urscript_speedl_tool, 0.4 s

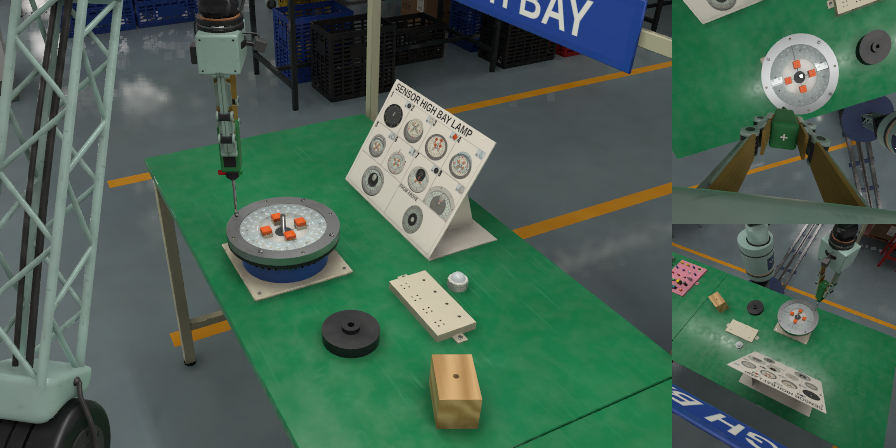R -226 629 1302, -1 100 0, 0 0 -100, 41. Camera 913, 0 54 84, 100 1 0

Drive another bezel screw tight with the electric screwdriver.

speedl(in_tool([0.003, -0.002, 0.023, 0.00, 0.00, 0.00]), a=5)
rq_move(209)
